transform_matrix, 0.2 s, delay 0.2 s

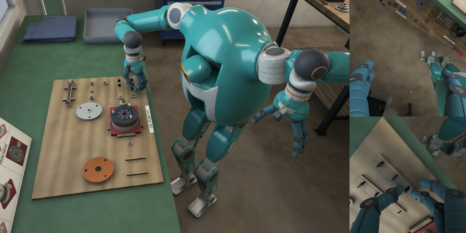R 273 -258 38, 0 0 -100, -34 94 0, 21, tips 0 -16 145, 12 31 147, -12 13 146. L 233 399 265, 1 0 -100, 0 -100 0, 126, tips 0 75 145, 12 -74 147, -12 -74 147. Base. Camera 825 577 822, -51 -51 -69, -75 65 7
right matrix: -0.939 -0.345 0.004 0.273 -0.345 0.939 0.003 -0.258 -0.005 0.001 -1.000 0.038; gripper: 0.021; thumb: 0.000 -0.016 0.145; index: 0.012 0.031 0.147; middle: -0.012 0.013 0.146
left matrix: 1.000 0.000 0.011 0.233 0.000 -1.000 0.003 0.399 0.011 -0.003 -1.000 0.265; gripper: 0.126; thumb: 0.000 0.075 0.145; index: 0.012 -0.074 0.147; middle: -0.012 -0.074 0.147
base: 0.000 0.000 0.000

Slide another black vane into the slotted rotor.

right matrix: -0.936 -0.351 0.005 0.274 -0.351 0.936 0.003 -0.258 -0.006 0.001 -1.000 0.033; gripper: 0.013; thumb: 0.000 -0.007 0.145; index: 0.012 0.031 0.146; middle: -0.012 0.002 0.143
left matrix: 1.000 0.000 0.010 0.233 0.000 -1.000 0.003 0.399 0.010 -0.003 -1.000 0.265
